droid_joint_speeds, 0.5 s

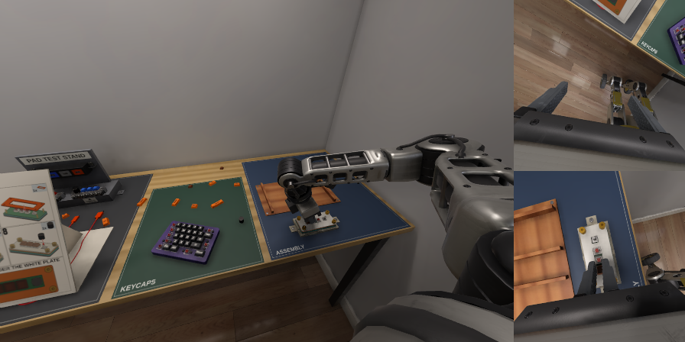R joints 75 65 -95 116 -114 101 158, 348 -362 866, -12 -42 -90, -96 27 0, 12. L joints 0 115 17 129 -60 87 -139, 297 313 1080, 0 0 -100, 0 -100 0, 110. Torso joints 411. Base. Head -29 36. Camera 117 -42 1301, 71 -39 -58, -48 -88 0

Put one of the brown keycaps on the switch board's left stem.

[-0.01, -0.13, -0.05, -0.04, -0.08, 0.16, 0.08, 0.91, 0.00, 0.00, 0.00, 0.00, 0.00, 0.00, 0.00, 0.00, 0.000, 0.000, 0.000, 0.000, 0.00, 0.00]
